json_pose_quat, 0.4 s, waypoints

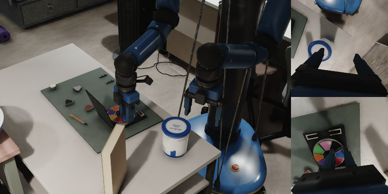R 478 -197 36, 0 0 -100, 39 92 0, 29. L 488 95 168, 0 0 -100, 0 100 0, 94. Base. Camera 1441 424 1004, -69 -39 -61, -50 87 1
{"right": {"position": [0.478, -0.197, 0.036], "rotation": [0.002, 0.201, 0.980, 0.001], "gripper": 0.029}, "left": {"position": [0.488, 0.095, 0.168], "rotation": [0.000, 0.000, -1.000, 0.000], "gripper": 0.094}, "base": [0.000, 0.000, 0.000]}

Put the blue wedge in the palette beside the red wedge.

{"right": {"position": [0.478, -0.197, 0.034], "gripper": 0.044}}
